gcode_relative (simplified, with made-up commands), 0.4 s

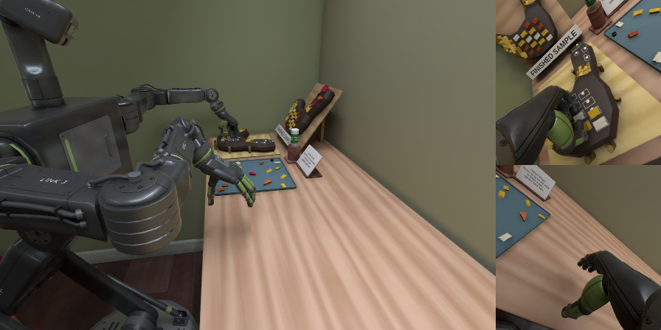R 400 70 87, -1 0 -100, 98 20 -1, 88, tips 15 -5 124, 21 98 125, 4 98 126, -12 99 122, -28 99 105. L 273 688 53, -18 -3 -98, -95 -24 18, 6, tips 18 -31 106, 19 -60 107, 7 -45 65, -10 -43 57, -22 -41 52. Base. Camera 538 -524 461, -13 90 -41, 99 13 -4

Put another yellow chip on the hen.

T2 G91 G1 X13.6 Y-19.2 Z15.4 A0.0 B-0.6 C0.5 S9.9
T2 M100 (thumb) 0.0 0.7 -0.2
T2 M100 (index) -0.9 -2.4 -0.3
T2 M100 (middle) 0.0 1.1 4.0
T2 M100 (ring) -0.3 1.4 2.8
T2 M100 (little) -0.7 1.2 1.4
